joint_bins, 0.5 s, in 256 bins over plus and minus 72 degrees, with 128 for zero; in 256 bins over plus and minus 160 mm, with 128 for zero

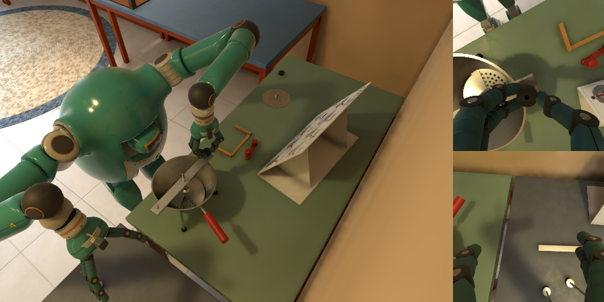R joints 74 94 -17 113 95 -91 121, 496 -335 248, 51 11 -85, 21 -98 0, 126, tips 0 -75 146, 12 74 147, -12 74 147. L joints 137 61 -87 115 -60 85 145, 385 80 181, 0 -1 -100, 43 90 -1, 17, tips 0 17 145, 12 -18 146, -12 -16 146. Torso joints 426. Base. Camera 850 -354 967, -41 47 -78, 77 64 -2

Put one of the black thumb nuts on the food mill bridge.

128 128 128 128 128 128 128 255 128 128 128 128 128 128 128 128 128 128 128 128 128 128 128 128 5 128 129 129 128 128 128 128 128 128 128 128 128 128
